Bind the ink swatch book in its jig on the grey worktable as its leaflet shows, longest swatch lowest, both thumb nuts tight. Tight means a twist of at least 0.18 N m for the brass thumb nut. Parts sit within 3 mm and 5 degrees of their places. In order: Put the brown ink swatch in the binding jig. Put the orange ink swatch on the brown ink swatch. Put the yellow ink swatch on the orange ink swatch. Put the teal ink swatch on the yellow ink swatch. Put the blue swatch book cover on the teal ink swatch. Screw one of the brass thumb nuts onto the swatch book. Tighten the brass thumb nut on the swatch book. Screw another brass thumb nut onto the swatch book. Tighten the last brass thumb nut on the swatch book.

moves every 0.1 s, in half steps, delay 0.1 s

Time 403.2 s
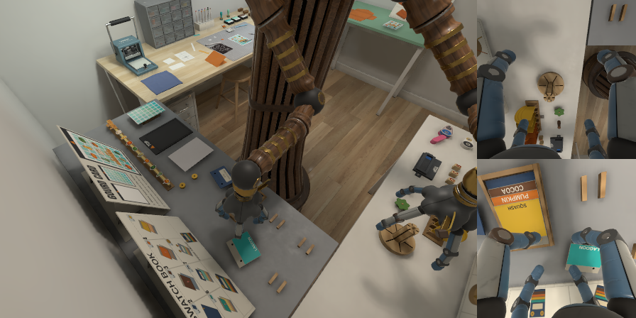C551 R509698335499600501502501400089t500445679i554500679m500554679r446500679e565631423 L639661320500600500400500498196t500610679i610500679m500390679r390500679e697608406

R510506409497424499500e453498440
R508512427497440497500e461498450
R505516454497462497500e474500469
R503512478496480499500e486500486
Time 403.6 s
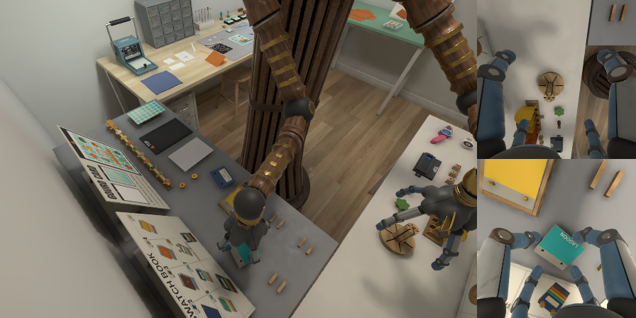C551 R511701319500600502546502411090t500445679i555500679m500555679r445500679e556630412 L639661320500600500400500498196t500610679i610500679m500390679r390500679e697608406

R502504493496492499500
hold
hold
hold
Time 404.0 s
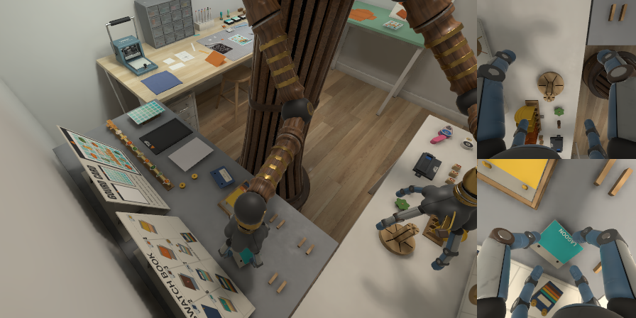C551 R511701318500600501549501413090t500445679i555500679m500555679r445500679e555631413 L639661321500600500400500498196t500610679i610500679m500390679r390500679e697608406

R498512501
R499522503
R497526503
R497522503
